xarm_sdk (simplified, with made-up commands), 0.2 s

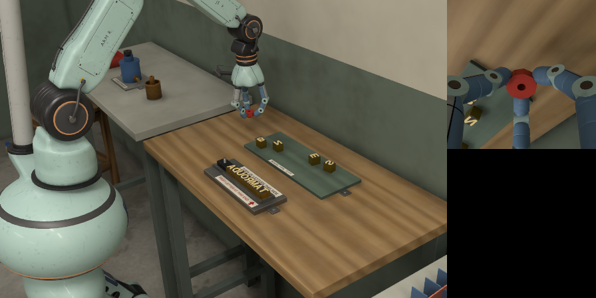R 502 24 79, 0 1 -100, 99 16 0, 26, tips 0 -21 147, 19 11 147, -18 10 147. Base. Camera -289 -1203 756, 43 76 -48, 85 -53 -8
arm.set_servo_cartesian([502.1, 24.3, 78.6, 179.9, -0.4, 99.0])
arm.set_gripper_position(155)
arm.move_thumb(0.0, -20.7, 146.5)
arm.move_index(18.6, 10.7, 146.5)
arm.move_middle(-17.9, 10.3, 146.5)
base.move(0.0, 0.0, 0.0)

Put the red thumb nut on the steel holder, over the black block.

arm.set_servo_cartesian([460.8, -9.2, 79.1, 180.0, -0.1, 109.9])
arm.set_gripper_position(68)
arm.move_thumb(0.0, -13.8, 143.6)
arm.move_index(10.7, 5.0, 142.7)
arm.move_middle(-10.1, 5.5, 143.4)
